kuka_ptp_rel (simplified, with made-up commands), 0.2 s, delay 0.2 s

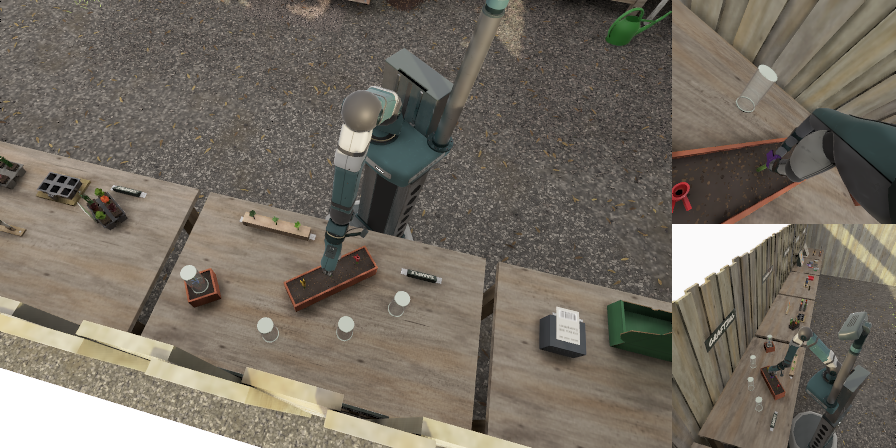R joints -27 42 128 -27 0, 471 224 128, 0 0 -100, 89 45 0, 0, tips 16 36 125, 16 59 126, 7 44 64. Torso joints 818. Base. Camera 783 569 1376, -31 -33 -89, -76 65 2

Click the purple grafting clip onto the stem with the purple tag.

PTP_REL {A1 -0.01, A2 0.82, A3 -0.32, A4 -0.50, A5 0.01}
GRIP(12.5)
SET_thumb({thumb_x -0.2, thumb_y -6.0, thumb_z 0.2})
SET_index({index_x -1.0, index_y 4.2, index_z 0.1})
SET_middle({middle_x 0.1, middle_y 0.0, middle_z 2.1})
